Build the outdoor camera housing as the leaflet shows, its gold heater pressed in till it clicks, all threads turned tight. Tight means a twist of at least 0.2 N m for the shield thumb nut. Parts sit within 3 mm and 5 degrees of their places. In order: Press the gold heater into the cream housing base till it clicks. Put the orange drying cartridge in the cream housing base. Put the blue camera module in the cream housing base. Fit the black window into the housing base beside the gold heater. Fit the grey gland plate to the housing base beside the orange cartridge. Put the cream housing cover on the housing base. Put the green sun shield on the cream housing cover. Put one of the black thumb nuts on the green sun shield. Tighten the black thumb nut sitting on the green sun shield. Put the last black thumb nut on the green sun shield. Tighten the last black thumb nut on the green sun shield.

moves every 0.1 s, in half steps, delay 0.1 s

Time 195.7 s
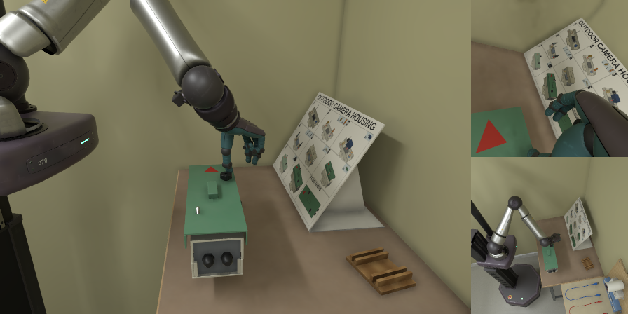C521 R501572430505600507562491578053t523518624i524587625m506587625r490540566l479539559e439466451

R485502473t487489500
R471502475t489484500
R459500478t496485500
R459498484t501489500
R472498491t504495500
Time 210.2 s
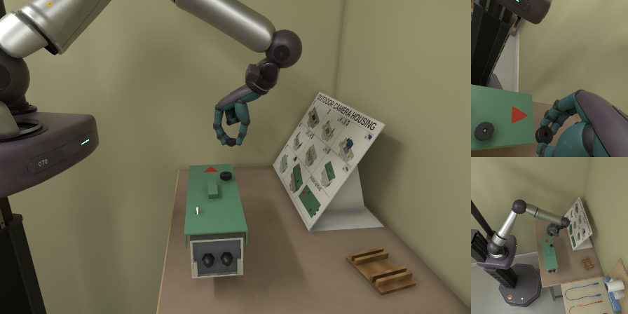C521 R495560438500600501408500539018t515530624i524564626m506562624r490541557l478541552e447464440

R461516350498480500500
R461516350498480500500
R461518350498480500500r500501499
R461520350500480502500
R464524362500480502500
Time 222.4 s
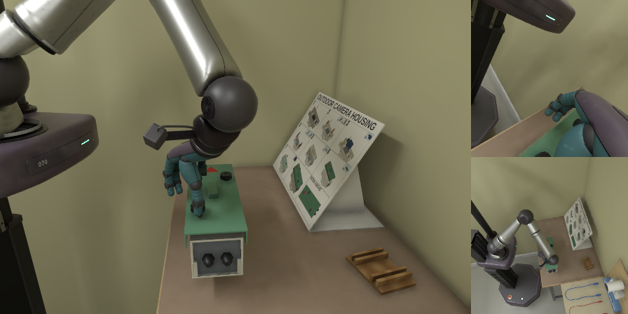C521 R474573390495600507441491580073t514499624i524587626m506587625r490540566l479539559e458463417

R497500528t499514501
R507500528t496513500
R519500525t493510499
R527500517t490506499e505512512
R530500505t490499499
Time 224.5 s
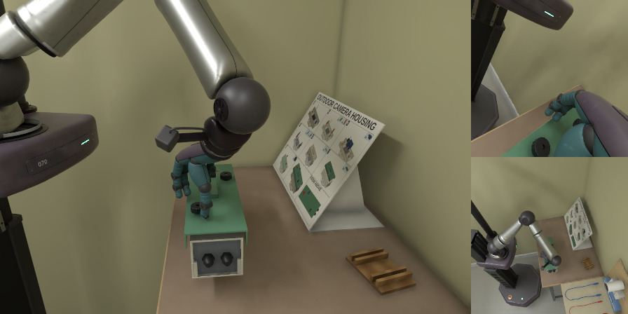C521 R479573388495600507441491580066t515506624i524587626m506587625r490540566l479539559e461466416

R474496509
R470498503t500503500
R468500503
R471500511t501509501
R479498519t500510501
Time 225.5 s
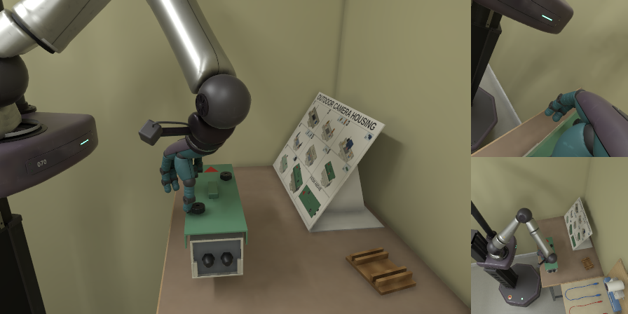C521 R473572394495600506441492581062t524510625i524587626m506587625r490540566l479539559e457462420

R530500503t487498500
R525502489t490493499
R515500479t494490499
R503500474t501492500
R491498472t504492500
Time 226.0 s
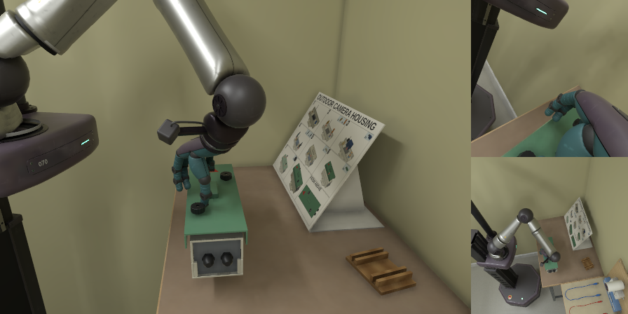C521 R478573395495600507441492580059t509513624i524587626m506587625r490540566l479539559e458464419

R483500475t506494501
R473500479t508495501
R469500487t510499501
R466498496t511503501
R472498509t510507501
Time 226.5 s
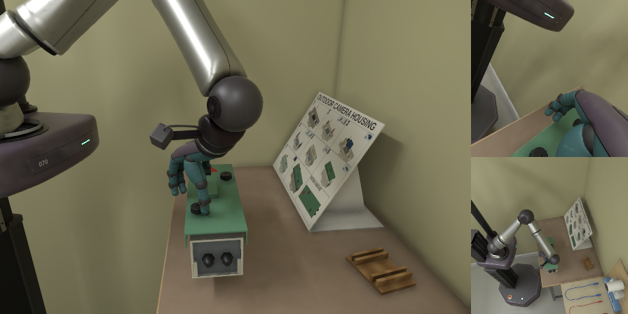C521 R476573390495600507440492580072t510499624i524587626m506587625r490540566l479539559e459464417

R479498519t506509501
R491498524t502510500
R503500526t499507500
R515500529t496507500
R526500537t493505500
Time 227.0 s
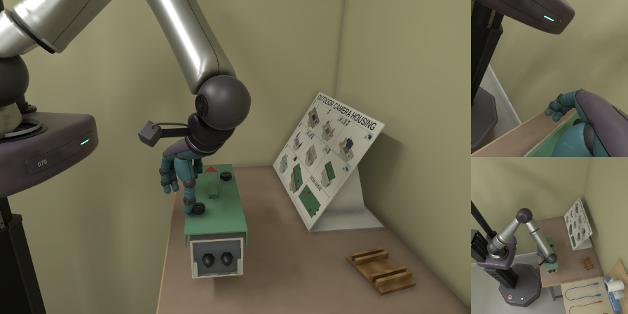C521 R472573393495600507441492580065t523506624i524587626m506587625r490540566l479539559e457462419

R537500532t490503500
R545500514t487498500
R541500488t489495500
R526498465t497495500
R506498452t501496500
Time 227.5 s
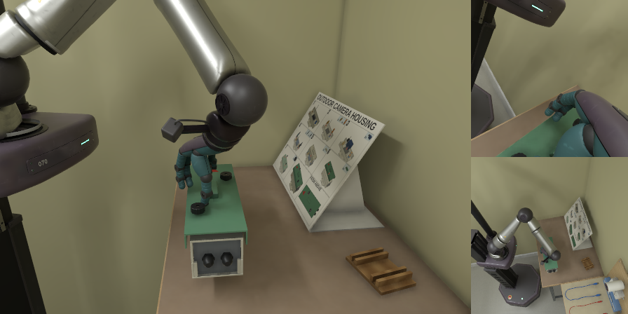C521 R480573398495600507441492580061t514511624i524587626m506587625r490540566l479539559e458464420

R488498445
R482498455
R485500469
hold
hold
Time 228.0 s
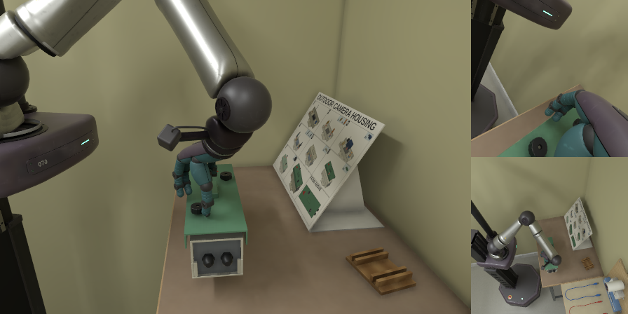C521 R479573389495600507441491580064t515507624i524587626m506587625r490540566l479539559e461465416

hold
hold
R500498496498500498500t500506500i500496500m500495500
R502500494496500498500
R504500492494500496500i500496500m500495500
R504500490494500496500t500504500i500496500m500495500
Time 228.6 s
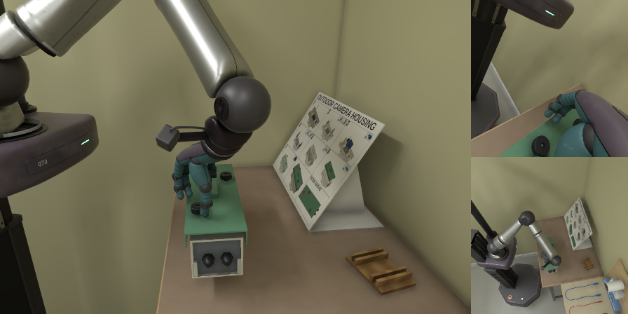C521 R479573388496600506441493580056t515512624i524584626m506582625r490540566l479539559e461465416

R504500490494500496500t500504500i500495500m500495500
R502500492496500496500t500504500i500495500m500495500
R502500492496500496500t500504500i500495500m500495500
R502500494496500496500t500504500i500494500m500495500
R500500494t500504500i500494500m500495500
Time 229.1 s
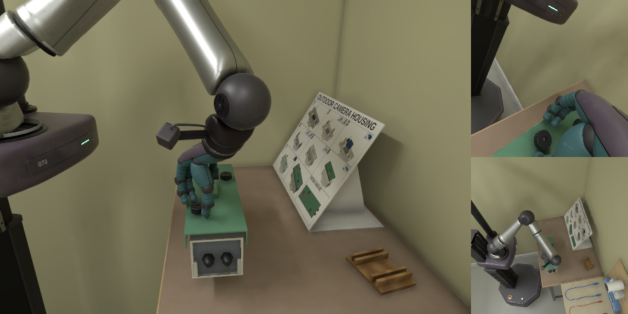C521 R481573386499600502440498580043t515518624i524577626m506575625r490540566l479539559e460465416

R500500496496500498500t500504500i500494500m500495500
R500500496t500504500i500494500m500495500
R500500496t500504500i500494500m500495500e502506508
Rt500504500i500494500m500495500
Rt500504500i500494500m500495500
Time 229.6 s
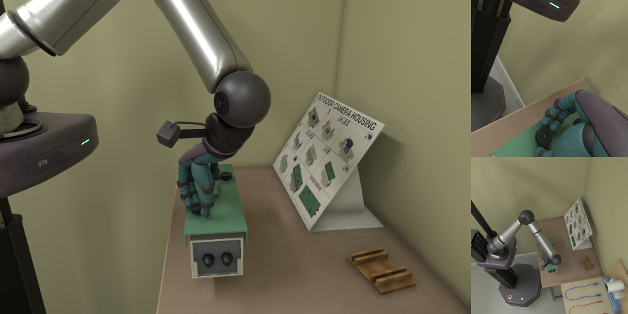C521 R481573385500600500440500580028t515523624i524567626m506567626r490540566l479539559e460465417

Rt500504500i500494500m500495500
Rt500504500i500493500m500494500
Rt500505500i499499499m500497500
Rt500505499i499495498m500497498
Rt501516495i498490496m500493496r500500497l500500498
Rt502525491i497484495m499487494
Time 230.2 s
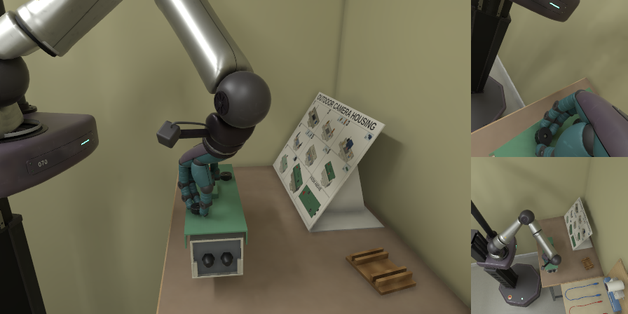C521 R481573385500600500440500580019t515528625i524562626m506562626r490540566l479539559e460465418

R498498498500514500500t503527489i497484494m499486493r500500497l501500497
R498498498500538500500t502527490i497483494m499486494r500500497
R498498498500562500500r500500497l501501498
R498498498500574498500r500500497l501500498
R498498498500578498500t505526490r500500497l500500498
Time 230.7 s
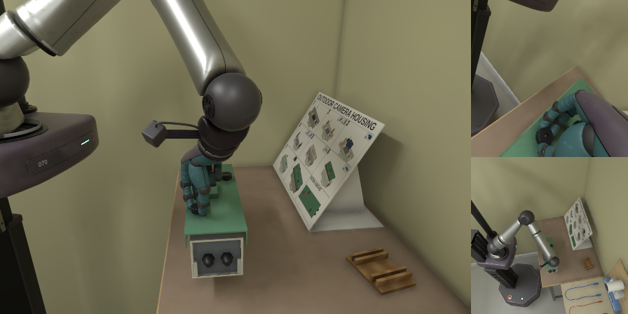C521 R481574385499600500460500591015t513530624i525560626m505560625r490540561l479540555e460465416

R500498498500580498500
R500498498500582500500t509526490r500501497l500500498
R500498498500582500500
R500498498500582500500
R500498498500580498500t510526490r499501499l500501499
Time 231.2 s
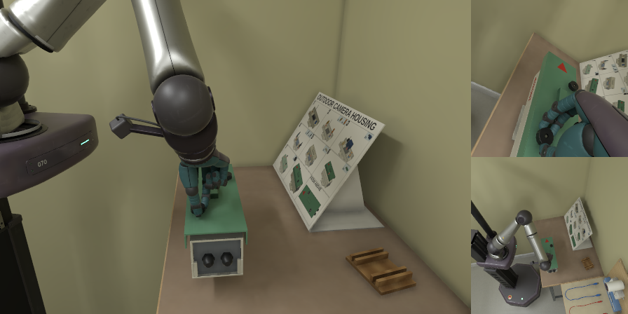C521 R481574385499600500516500599014t511530623i525560625m505560625r490541557l479539553e457460414

R498498498500580498500e475476513
R498498498500582498500
R498498498500582500500t511526490i495484494m500487494r500501499l500501499
R500498496498582500500
R500498496498582500500t514526490r500501499l500501499
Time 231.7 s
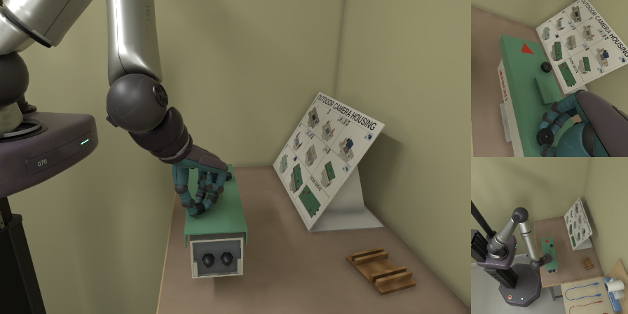C521 R481574385500600501567500575014t509531623i525559625m505561625r490542556l478541551e452455415

R500498496498582500500e458476536
R498498494498582500500
R494498498500582500500t515527489r500501500
R492498500500582500500
R492498502500582500500t517527489i496482492m500492496e450486554
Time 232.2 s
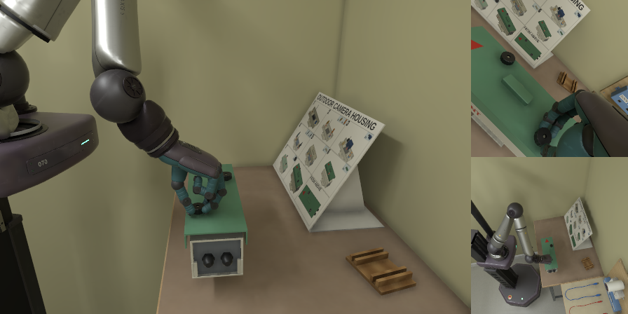C521 R482573384500600500597500526012t508531623i525560626m505557624r490543556l478542551e444451422

R494498502498582500500
R494498506500582500500t519525490i496480492m500494497
R494498510500568500500i496479491m500498499
R495498512500542500500t509521492i497483494m500497499
hold
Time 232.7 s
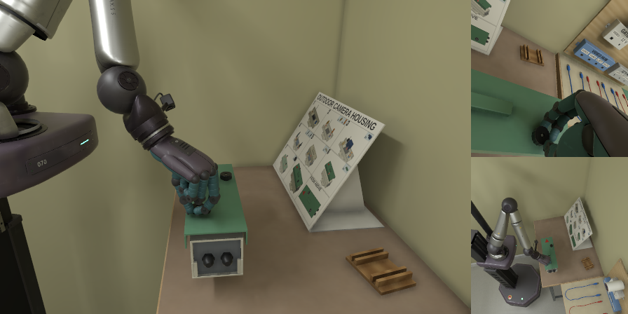C521 R481574383500600500596500471004t508537622i523562626m505551621r490543556l478542551e435449432

Rt509521492i498480493m500494498
hold
hold
R498498506
R498498500t509511496i497487495m500500499r500499502l500499501
R496498500t508495501i499500498m500512502r500497504l501498505
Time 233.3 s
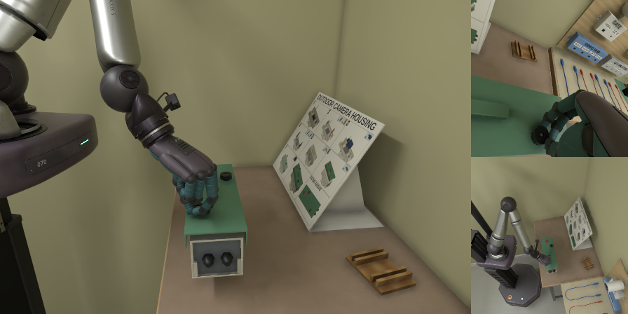C521 R481573383500600500594500465001t507540621i525561626m506551622r490543556l478542551e433449434

Rt507483503i500510499m500520503r500498508l501498508
Rt508481503i500511499m500519503r500499505
Rt507483503i500510500
R500500500t502493501i499504500r500500502l500500502
Rt499500500i499500500
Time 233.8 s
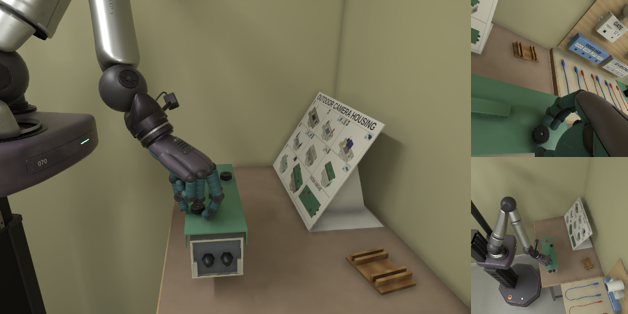C521 R481573383500600500594500467035t516521624i524572625m506571625r490541563l479539558e434449433

Ri500499500r500500502
hold
R500500504t500501500
R500500508
R500500508
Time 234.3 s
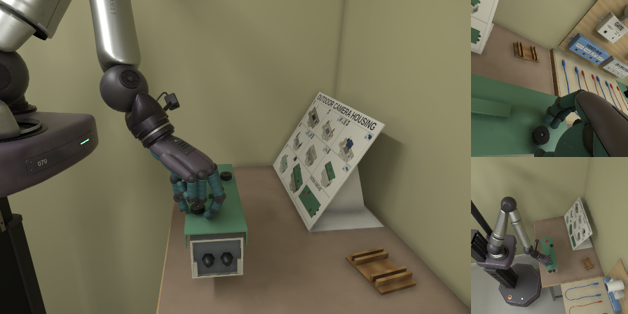C521 R481573383500600500594500467036t515521624i524572625m506572625r490541565l478539560e434449433

hold
hold
hold
Rt500505500i500495500m500495500
hold
Rt500505500i500495500m500495500
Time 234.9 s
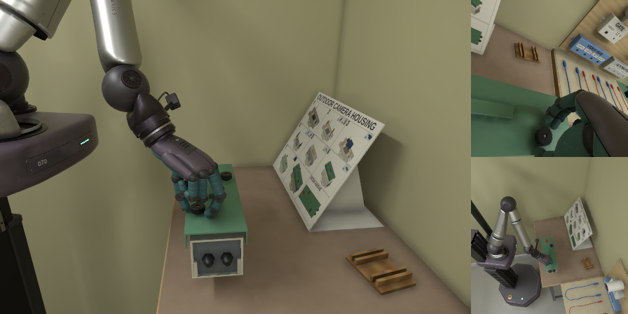C521 R481574384500600500594500467031t515524625i524570625m506570625r490541565l478539560e433449434

Rt500505500i500495500m500495500
Rt500505500i500495500m500495500
Rt500499500i500495500m500495500
Ri500495500m500495500
Rt500499499i499500500m500495500
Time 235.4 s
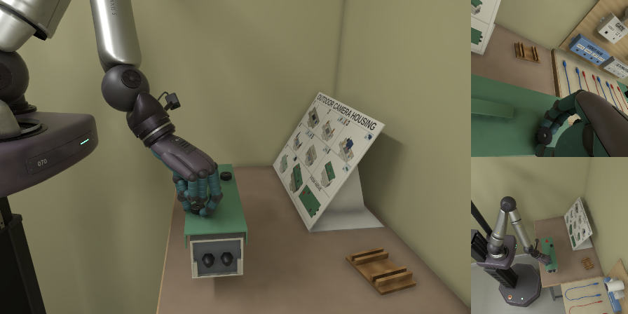C521 R481574384500600500594500467021t515526625i524563626m506562625r490541565l478539560e433449434

Rt500503500i500499500m501500500
Rt501514497i499494498m500497498r500500499l501500499
Rt502522494i499489497m500493496r500500497l501500497
Rt502521493i498489496m499491495
Rt502521493i498488496m499490496r500500497l501500497
Rt502521493r500500497l501500497
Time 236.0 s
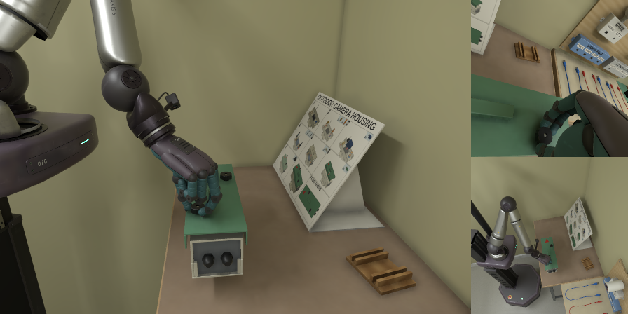C521 R481574384500600500594500467017t515529624i524562625m506560624r490541563l479539557e433449434

Rt502522493i498488496
Ri498487496r500500497l500500498
Rt502523492l500500498
Rt502524492r500501497l500500498
Ri497487495l500501498
Rt502525491m500491496
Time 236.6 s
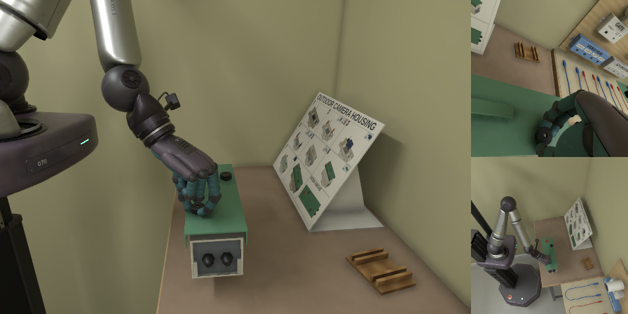C521 R481574384500600500594500467016t515529624i525562626m505559624r490541558l479539553e433449434

Ri497486495r499501499l500501499
Rt502526491l500501499
Rr499501499
R500498500500512500500t502527490i497485495m500490496r500502499l500501499
R500498500500530500500t503528489i497484494m500490495
R498498500500548500500r500501500
R498498500500560500500
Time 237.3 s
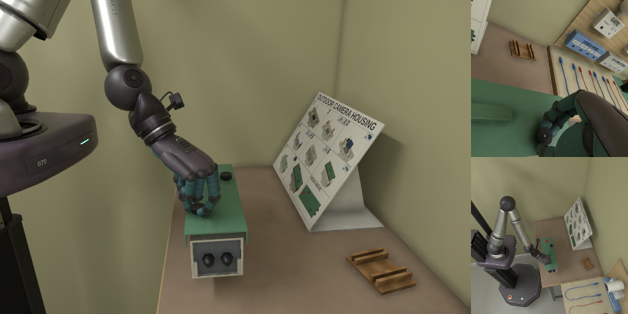C521 R481574384500600500591500459015t514529624i525561625m505559625r490543556l478542551e432449435

R498498498500564500500
R498498498500564500500
R498498498500564500500t509527490m500488495
R496498498500564500500
R496498498500554500500t513527490m500487494
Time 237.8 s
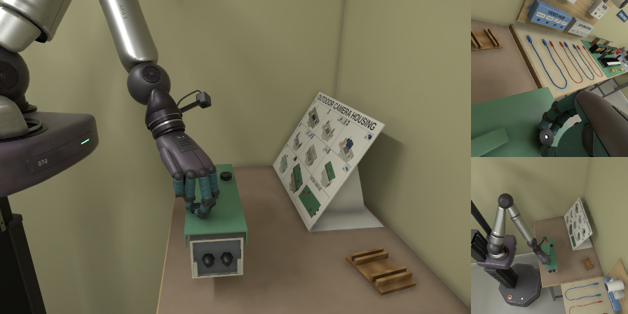C521 R481574385500600500565500424014t508530623i526559625m506560625r490543556l478542551e427451443

R496498498500534500500
Rt515527490i495486494
hold
Rt517527490
hold
Rt514521493i498489496m499491495
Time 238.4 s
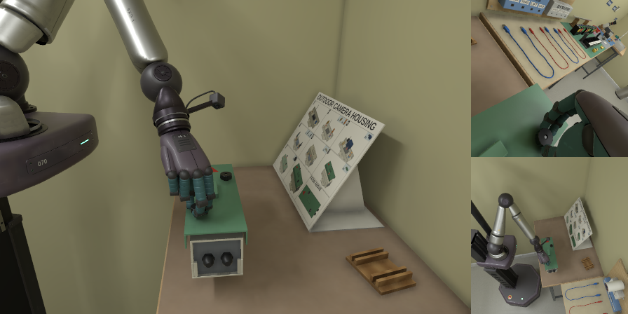C521 R481574384500600500549500413014t507531623i523560625m506560625r490543556l478542551e426454447

R498498498t505507499i499496499m500497499
R498500496t500499500i500501500m500501500
Rt500497500i500503500m500503500
R498494498t501495500i500505500m500505500
R496464498t505484500i500518500m500517500r500498503l500499504e471470481
R490430500t507484500m500517500r500499503l500499503e436446465
R474398501t506490501r500498506l501498506e394426451
